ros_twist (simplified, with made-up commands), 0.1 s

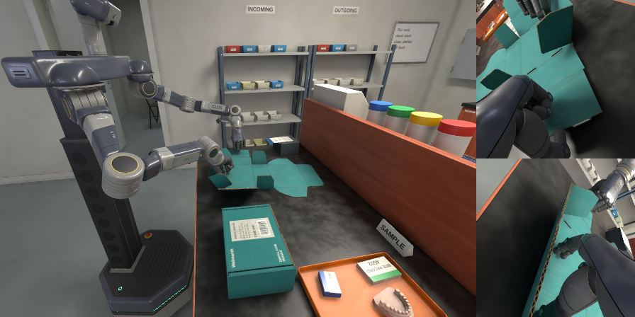R 483 -45 837, 27 2 -96, 3 100 3, 92, tips 15 -8 124, 24 99 126, 6 99 125, -10 40 66, -22 40 59. L 522 256 828, 0 -2 -100, -13 99 -2, 6, tips 17 -21 108, 21 -42 63, 6 -44 74, -10 -40 66, -21 -39 60. Base. Camera 567 -870 1337, -3 90 -44, 100 2 -2

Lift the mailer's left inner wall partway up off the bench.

right_twist: {linear: {x: 0.000, y: 0.000, z: 0.000}, angular: {x: 0.00, y: 0.00, z: 0.00}}
right_gripper: {position: 0.077}
right_thumb: {thumb_x: 0.000, thumb_y: 0.000, thumb_z: 0.000}
right_index: {index_x: 0.000, index_y: 0.000, index_z: 0.000}
right_middle: {middle_x: 0.000, middle_y: 0.000, middle_z: 0.000}
right_ring: {ring_x: 0.000, ring_y: 0.000, ring_z: 0.000}
right_little: {little_x: 0.000, little_y: 0.000, little_z: 0.000}
left_twist: {linear: {x: 0.001, y: -0.031, z: 0.069}, angular: {x: -0.59, y: -0.05, z: 0.02}}
left_gripper: {position: 0.004}
left_thumb: {thumb_x: 0.000, thumb_y: 0.000, thumb_z: 0.000}
left_index: {index_x: 0.000, index_y: 0.000, index_z: 0.000}
left_middle: {middle_x: 0.000, middle_y: 0.000, middle_z: 0.000}
left_ring: {ring_x: 0.000, ring_y: 0.000, ring_z: 0.000}
left_little: {little_x: 0.000, little_y: 0.000, little_z: 0.000}
cmd_vel: {linear: {x: 0.000, y: 0.000}, angular: {z: 0.00}}
